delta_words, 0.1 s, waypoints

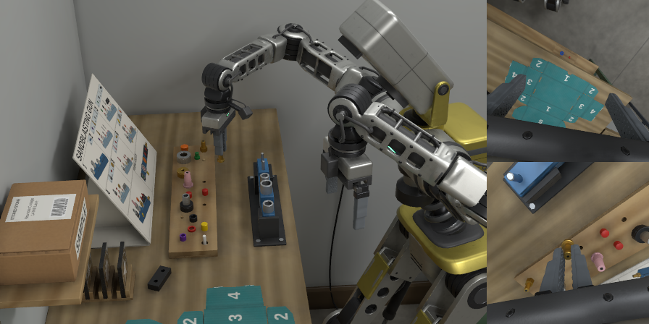R -91 1121 1788, 0 100 0, -37 0 -93, 11. L 162 889 1214, 0 100 0, 32 0 -95, 110. Camera 1244, -2 55 84, 100 3 0

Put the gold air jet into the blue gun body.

R right 56 up 15 near 62 tipaway 0 close 2 L down 1
